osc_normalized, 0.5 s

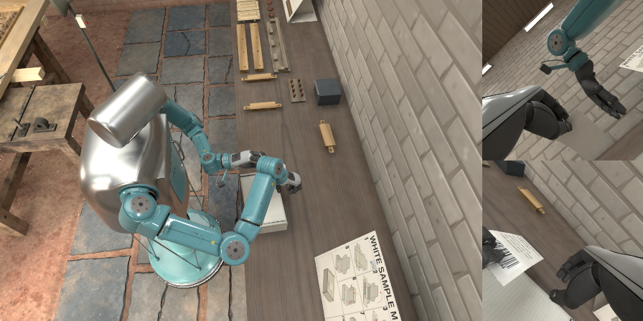R 531 -106 983, -19 -1 -98, 98 5 -19, 26, tips 15 27 124, 21 67 126, 4 67 126. L 474 -6 1027, 89 -10 -45, -45 5 -89, 0, tips 15 -41 124, 20 -53 125, 4 -51 125. Base. Camera 360 -654 2058, 2 55 -83, 99 -12 -6

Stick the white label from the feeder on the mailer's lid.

[0.000, 0.000, 0.000, 0.000, 0.000, 0.000, 0.46, 0.000, 0.000, 0.000, 0.000, 0.000, 0.000, 0.000, 0.000, 0.000, 0.000, 0.000, 0.000, 0.000, 0.000, 0.000, 1.00, 0.000, 0.000, 0.000, 0.000, 0.000, 0.000, 0.000, 0.000, 0.000, -0.297, -0.667, 0.069]
